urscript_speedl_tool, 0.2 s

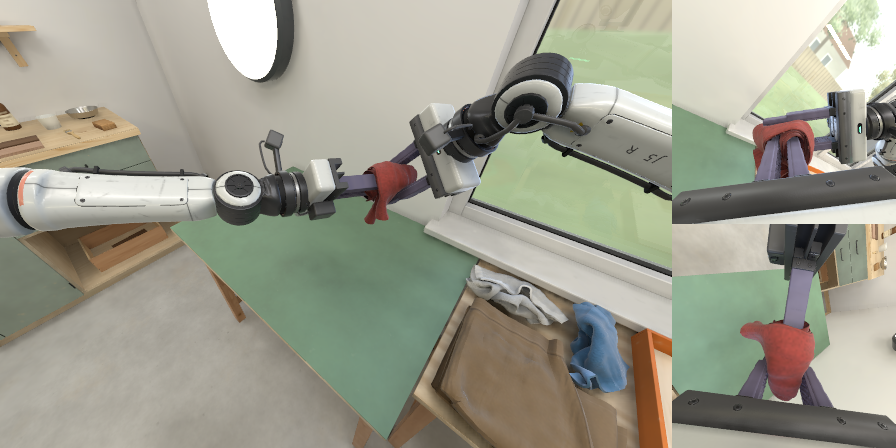R 104 264 413, -40 77 50, -26 -62 74, 42. L 92 242 392, 88 17 44, 40 -77 -50, 10. Base. Head 0 41. Camera 629, 0 66 75, 100 0 0

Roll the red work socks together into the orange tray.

speedl(in_tool([-0.003, 0.000, 0.002, 0.00, 0.00, 0.00]), a=5) # right
rq_move(177) # right
speedl(in_tool([0.000, 0.000, 0.000, 0.00, 0.00, 0.00]), a=5) # left
rq_move(235) # left
set_base([0.000, 0.000, 0.00])
set_head([0.00, 0.00])
